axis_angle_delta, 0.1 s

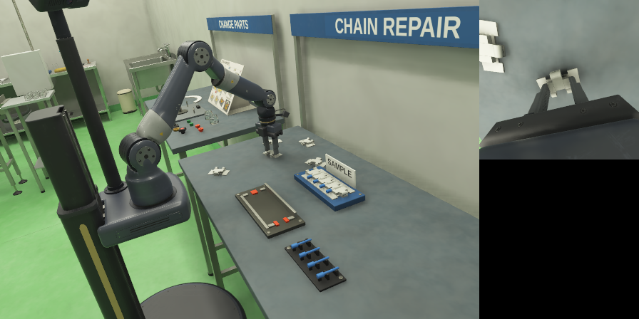R 571 117 25, 0 -1 -100, 32 -95 1, 41. Base. Camera 58 -1118 614, 26 87 -41, 92 -35 -15

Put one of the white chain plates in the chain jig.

position: -0.6 -0.9 3.5; rotation: 0.05 0.00 -1.00 9.0; gripper: 3.1
base: 0.0 0.0 0.0
